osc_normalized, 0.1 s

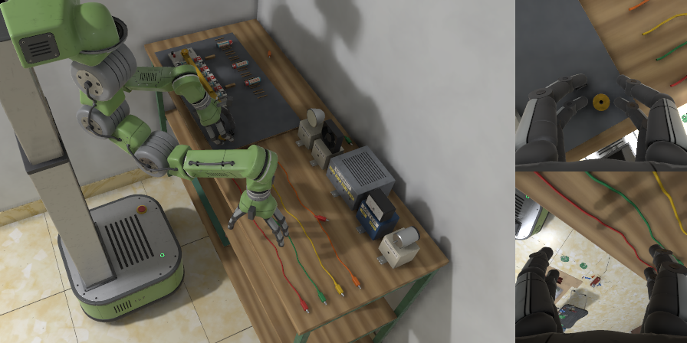R 331 -540 91, 0 -11 -99, 63 -77 9, 126, tips 18 -74 147, 18 74 147, -18 74 147, -18 -74 147. L 425 -147 45, 43 -25 -87, -50 -87 0, 39, tips 18 28 147, 18 -27 147, -18 -28 147, -18 28 146. Base. Camera -49 -1109 1206, 33 52 -78, 88 -47 6

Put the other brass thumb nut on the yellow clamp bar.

[0.000, 0.000, 0.000, 0.000, 0.000, 0.000, -1.00, 0.000, 0.000, 0.000, 0.000, 0.000, 0.000, 0.000, 0.000, 0.000, 0.000, 0.000, 0.000, -0.002, -0.001, -0.005, 0.000, 0.000, 0.000, 0.37, 0.000, 0.000, 0.000, 0.000, 0.000, 0.000, 0.000, 0.000, 0.000, 0.000, 0.000, 0.000, 0.000, 0.000, 0.000]
